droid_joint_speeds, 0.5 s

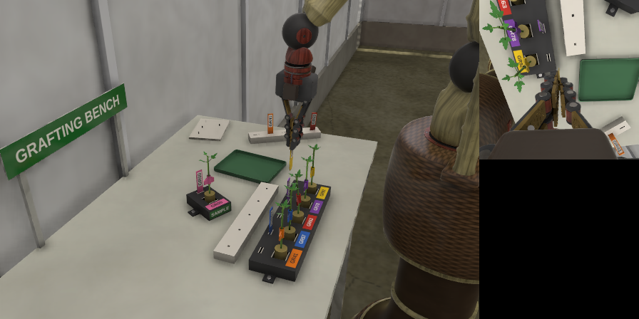R joints -44 -2 35 107 -1 39 -56, 359 313 151, 2 0 -100, 98 20 2, 1. Torso joints 247. Base. Camera -208 1210 669, 56 -68 -48, -77 -63 -1

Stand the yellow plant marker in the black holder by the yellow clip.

[-0.11, 0.06, 0.06, 0.00, 0.02, -0.10, -0.08, 1.00, 0.000, 0.000, 0.000, 0.000]
